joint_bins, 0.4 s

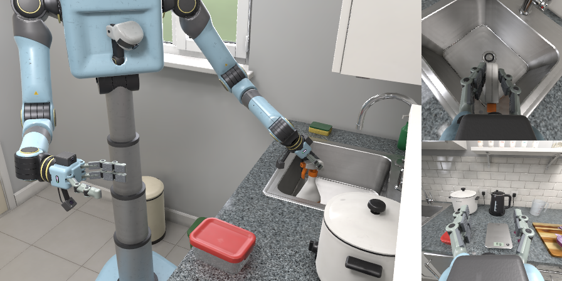R joints 20 4 78 88 -51 -84, 630 -98 332, 64 77 0, 77 -64 7, 84. L joints -1 34 76 -12 -75 94, 345 652 84, 0 70 -71, 100 1 1, 24. Torso joints 734. Camera 1410 -143 827, -84 30 -46, 33 94 1

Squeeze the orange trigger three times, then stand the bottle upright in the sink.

128 128 128 127 128 128 206 129 127 125 127 130 128 143 128
